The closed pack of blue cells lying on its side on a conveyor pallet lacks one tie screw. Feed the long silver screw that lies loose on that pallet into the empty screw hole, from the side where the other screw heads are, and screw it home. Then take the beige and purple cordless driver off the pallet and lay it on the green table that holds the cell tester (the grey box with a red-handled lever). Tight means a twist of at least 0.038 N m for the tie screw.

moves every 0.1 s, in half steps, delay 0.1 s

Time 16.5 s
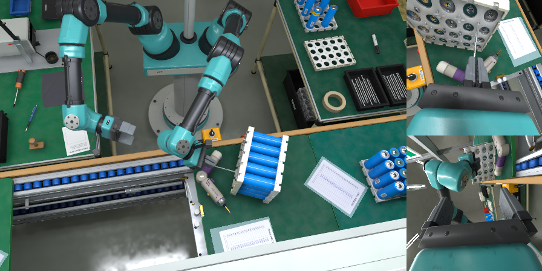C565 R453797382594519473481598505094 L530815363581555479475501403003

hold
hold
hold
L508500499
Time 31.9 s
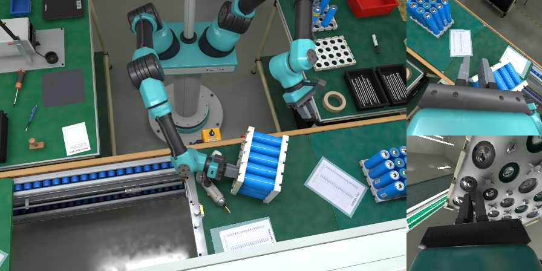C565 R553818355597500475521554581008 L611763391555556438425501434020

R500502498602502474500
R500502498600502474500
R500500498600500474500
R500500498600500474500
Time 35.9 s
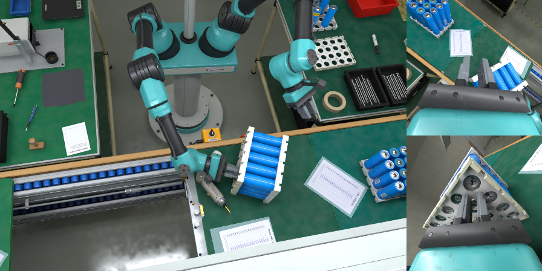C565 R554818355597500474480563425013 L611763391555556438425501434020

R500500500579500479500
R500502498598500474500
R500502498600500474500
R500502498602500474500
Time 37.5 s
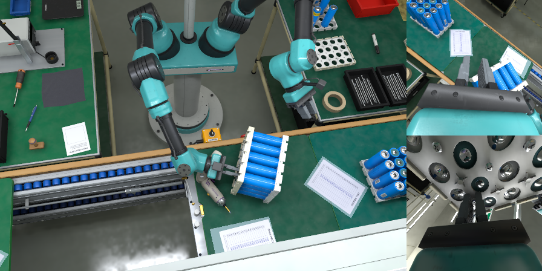C565 R554818355597500475523461589008 L611763391555556438425501434020

R500500498600500474500
R500500498600502474500
R500500498602502474500
R500502498600500474500
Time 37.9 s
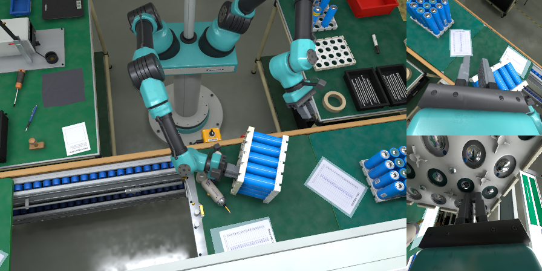C565 R554818355597500474510408537008 L611763391555556438425501434020

R500502498600500474500
R500502498586500477505
R500502498518500495500
R500500498441500516500
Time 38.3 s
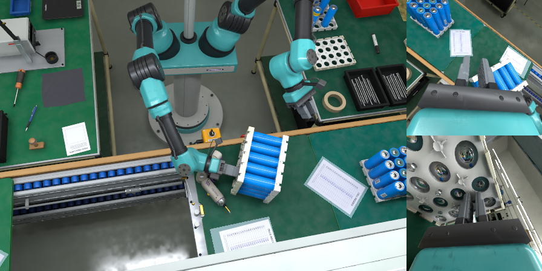C565 R554818355597500474491406467013 L611763391555556438425501434020

R500500500406500526500
R500500500398502526500
R500500500400500524500
R500500500400500526500
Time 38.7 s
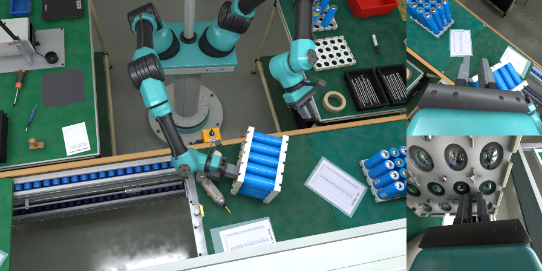C565 R554818355597500474506403523013 L611763391555556438425501434020

R500500500400502526500
R500500500400502526500
R500500500402500526500
R500500500400500528500
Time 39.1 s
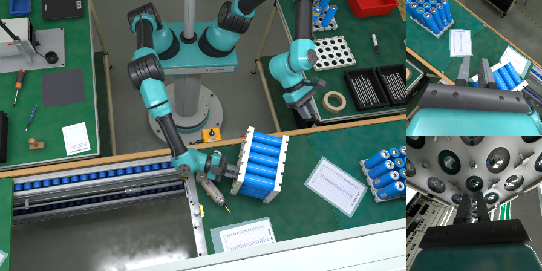C565 R554818355597500474522448582013 L611763391555556438425501434020

R500500500400500526500
R500500500400500526500
R500500500400500526500
R500500500400500526500
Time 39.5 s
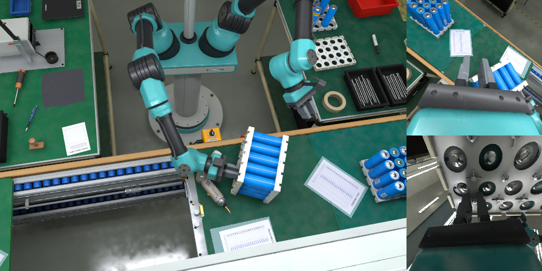C565 R554818355597500474525523594013 L611763391555556438425501434020

R500500500400500526500
R500500500402500526500
R500500500400500526500
R500500500400500526500
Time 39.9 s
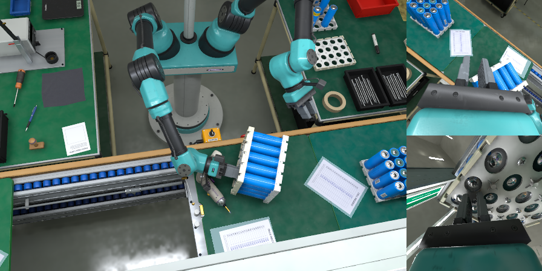C565 R554818355597500474514585551013 L611763391555556438425501434020

R500500500400500526500
R500500500398500526500
R500500500398500526500
R500500500400502526500
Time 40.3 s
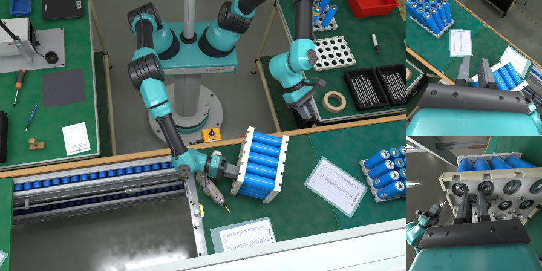C565 R554818355597500475492595469013 L611763391555556438425501434020

R500500500408502524500
R500500500441500516500
hold
hold
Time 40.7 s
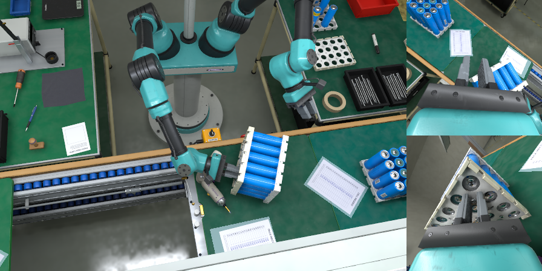C565 R554818355597500474480564426013 L611763391555556438425501434020

hold
R500500500543500489493
R500500500584500477500
R500500500598500474500
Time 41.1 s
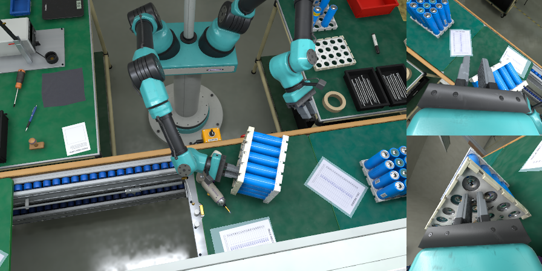C565 R554818355597500474482573434012 L611763391555556438425501434020

R500502500600500474500
R500502500600500474500
R500502500600500474500
R500502498600500474500
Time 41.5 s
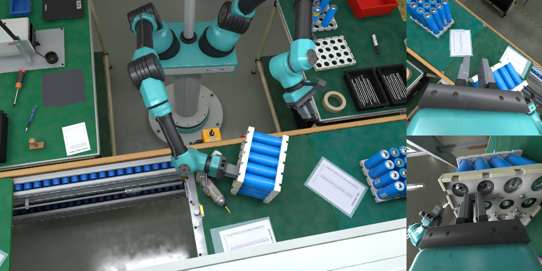C565 R554818355597500474501600502009 L611763391555556438425501434020

R500502498600498474500
R500502498600500474500
R500502498600500474500
R500502500600500474500
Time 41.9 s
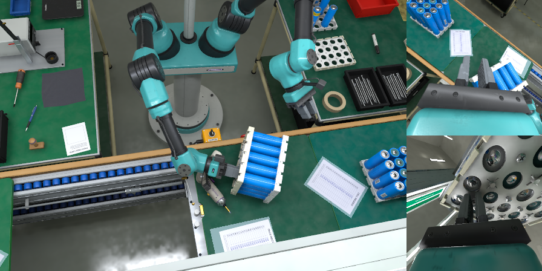C565 R554818355597500474519570569008 L611763391555556438425501434020

R500502498600500474500
R500500498600500474500
R500500498600500474500
R500500498600500474500
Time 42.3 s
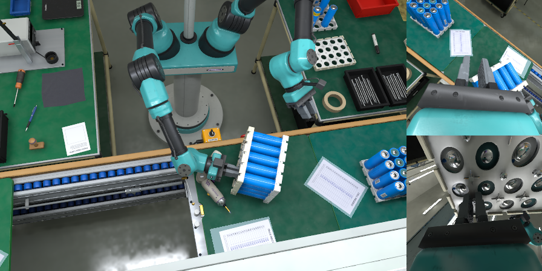C565 R554818355597500474526499597008 L611763391555556438425501434020

R500500498600500474500
R500502498600500474500
R500502498598500476500
R500502498600500476500
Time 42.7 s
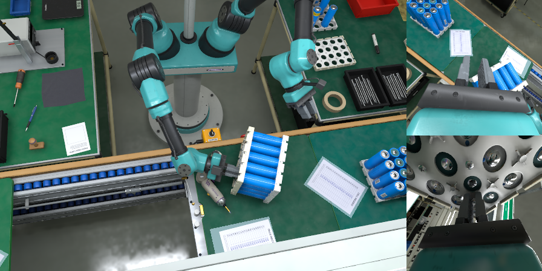C565 R554818355597500474518428568008 L611763391555556438425501434020

R500502498602500474500
R500502498600500474500
R500502498600500474500
R500502498585500479505
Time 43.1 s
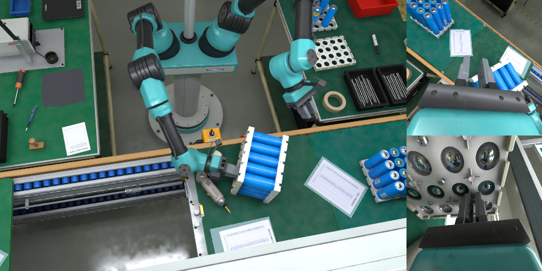C565 R554818355597500475497401490008 L611763391555556438425501434020

R500502498516502497500
R500502498443502514500
R500500500406500524500
R500500500400500528500
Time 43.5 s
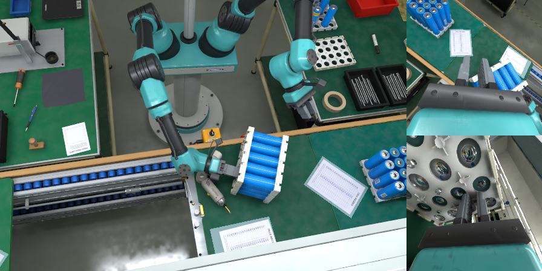C565 R554818355597500474496401485013 L611763391555556438425501434020

R500498500400500526500
R500500500400500526500
R500500500400500526500
R500500500398500526500
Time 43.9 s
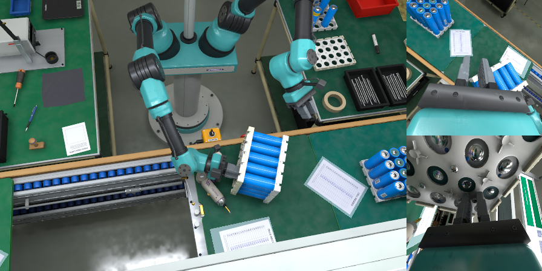C565 R554818355597500474515419557013 L611763391555556438425501434020

R500500500402500526500
R500500500400502526500
R500498500398500526500
R500500500400500526500
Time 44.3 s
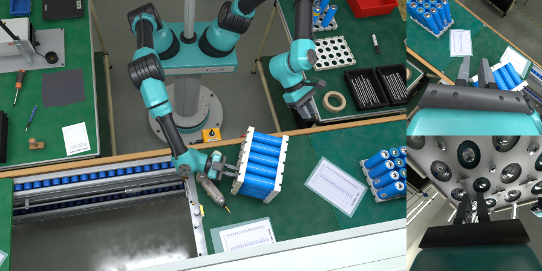C565 R554818355597500474526494596013 L611763391555556438425501434020

R500500500400500526500
R500500500400500526500
R500500500400500526500
R500502500400500526500
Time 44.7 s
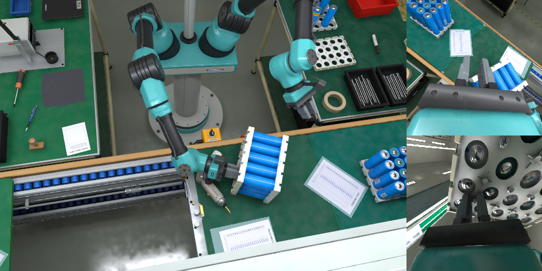C565 R554818355597500474519566572013 L611763391555556438425501434020

R500502500402500526500
R500500500400500526500
R500498500400500526500
R500500500402500526500
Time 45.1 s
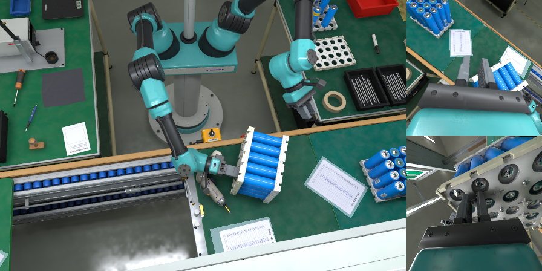C565 R554818355597500474504599515013 L611763391555556438425501434020

R500500500400500526500
R500500500400500526500
R500500500406502524500
R500500500441502514500
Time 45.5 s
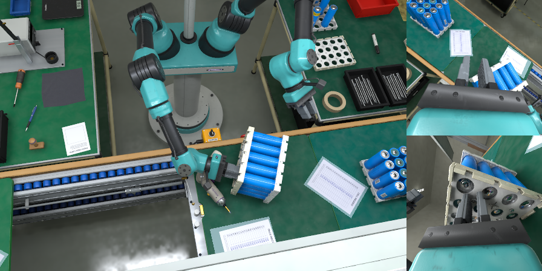C565 R554818355597500474483576438013 L611763391555556438425501434020

R500500500480500505500
hold
R500500500500500500500
hold
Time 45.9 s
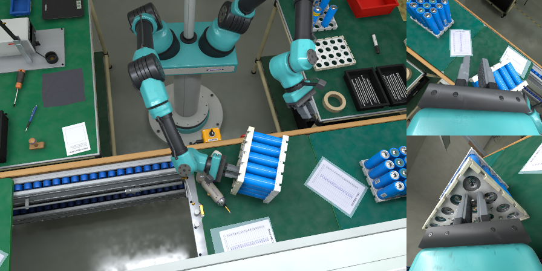C565 R554818355597500474480563425013 L611763391555556438425501434020

hold
R500500500543500489493
R500500500583500479500
R500500500598498474500
R500502498600500474500
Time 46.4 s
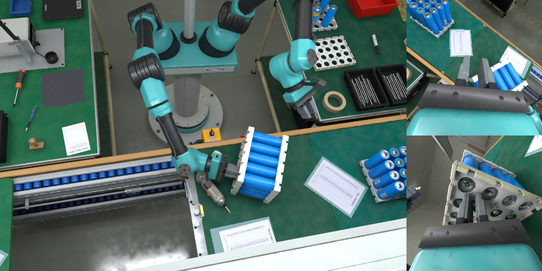C565 R554818355597500474488589456009 L611763391555556438425501434020

R500502500602500474500
R500502500602500474500
R500502500600500474500
R500502500598500474500
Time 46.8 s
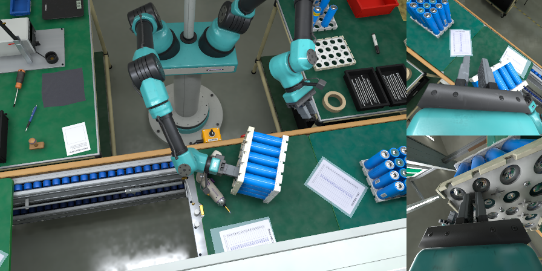C565 R554818355597500474508595530008 L611763391555556438425501434020

R500502500600500474500
R500500500602500474500
R500500500600500474500
R500500500600500474500
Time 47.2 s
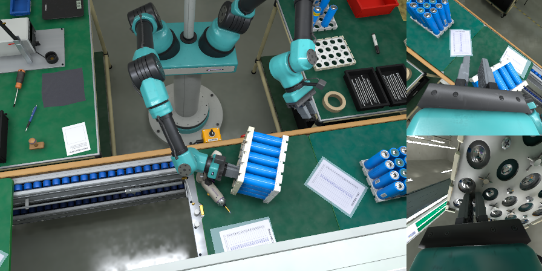C565 R554818355597500474524537590008 L611763391555556438425501434020

R500500498600500474500
R500500498600500472500
R500500498600500472500
R500500498600500474500
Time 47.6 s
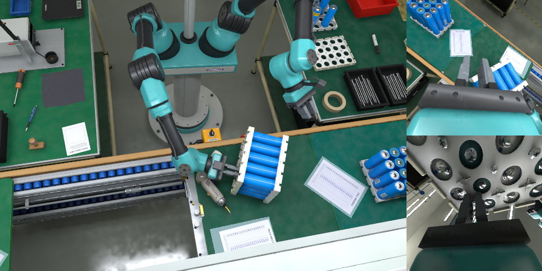C565 R554818355597500474524460589008 L611763391555556438425501434020

R500500498600500474500
R500500498600500474500
R500500498600500474500
R500502498600500474500
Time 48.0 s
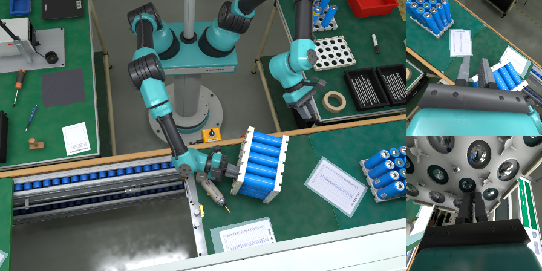C565 R554818355597500474509407536008 L611763391555556438425501434020

R500502498598500474500
R500502498600500474500
R500502498587500480505
R500502498516500497500
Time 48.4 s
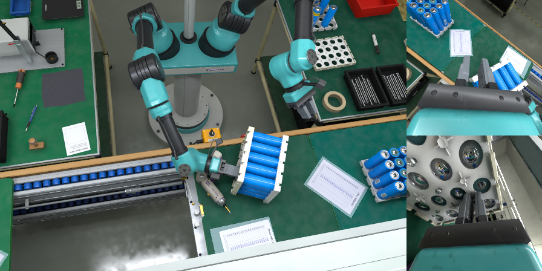C565 R554818355597500474493404473010 L611763391555556438425501434020

R500500498441500514500
R500500500406500524500
R500500500400502526500
R500498500400502526500
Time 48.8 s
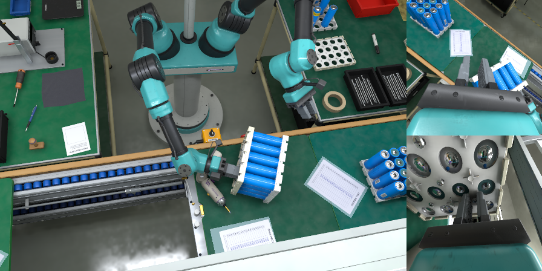C565 R554818355597500474506403524013 L611763391555556438425501434020

R500500500402500526500
R500500500400500526500
R500500500400500526500
R500500500400500526500
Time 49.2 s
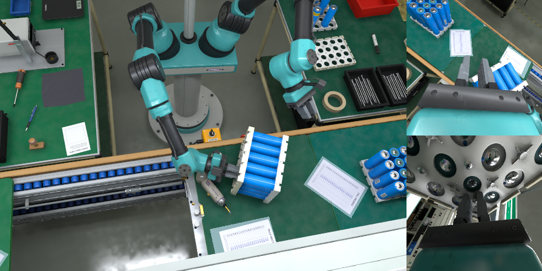C565 R554818355597500474522448582013 L611763391555556438425501434020

R500500500400500526500
R500500500400500526500
R500500500400500526500
R500500500398500526500
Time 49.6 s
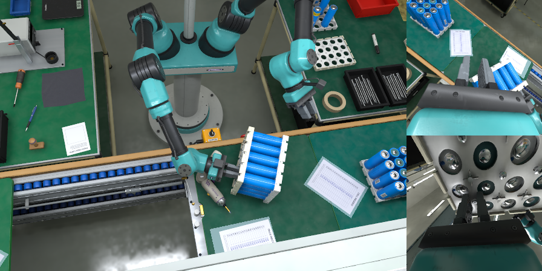C565 R554818355597500474525514596013 L611763391555556438425501434020

R500500500402500526500
R500500500400502526500
R500500500400500526500
R500500500400500526500
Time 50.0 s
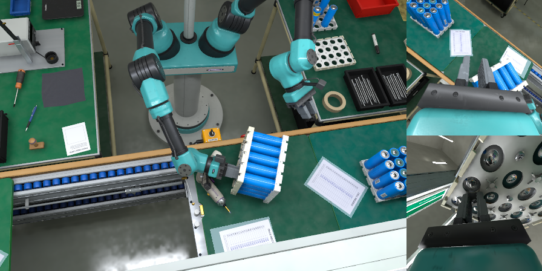C565 R554818355597500474516579559013 L611763391555556438425501434020

R500500500400500526500
R500500500400500526500
R500500500400500526500
R500500500400500526500
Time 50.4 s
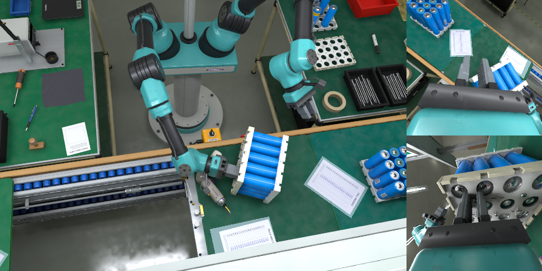C565 R554818355597500474497599488013 L611763391555556438425501434020

R500500500400500526500
R500500500408500524500
R500500500443502514500
R500500500480500505500
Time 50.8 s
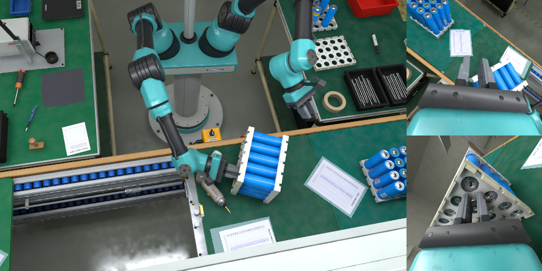C565 R554818355597500474481566428013 L611763391555556438425501434020

hold
R500500500500500500500
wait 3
R502500500
hold
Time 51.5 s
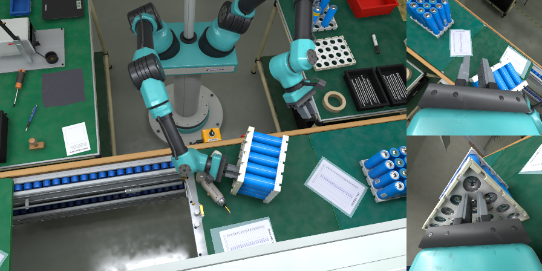C565 R554818355597500474480563425013 L611763391555556438425501434020

R502500500
R502500500
R504500498
R500500500
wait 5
R500500500543500489493
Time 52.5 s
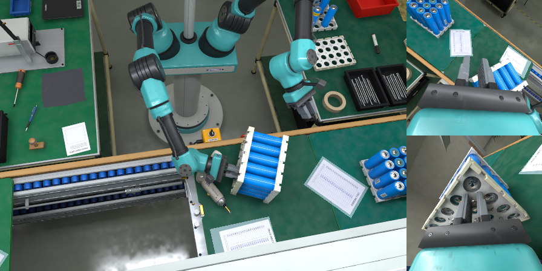C565 R555818355597500474480563425014 L611763391555556438425501434020

R498500500583500479500
R498500500598500474500
R498502500600500474500
R498502500600500474500
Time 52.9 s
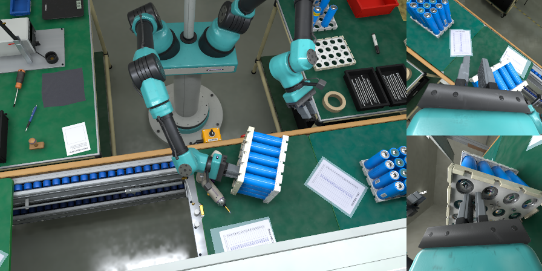C565 R555818355597500474491593465009 L611763391555556438425501434020

R498502500600500474500
R498502500602500474500
R498502500600500474500
R498502500600500474500
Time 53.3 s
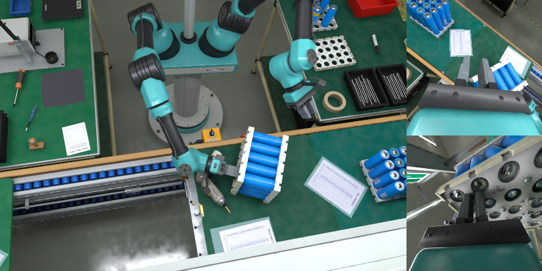C565 R555818355597500474510592538008 L611763391555556438425501434020

R498502500600500474500
R498502500602500474500
R498502500600500474500
R498502500600500474500
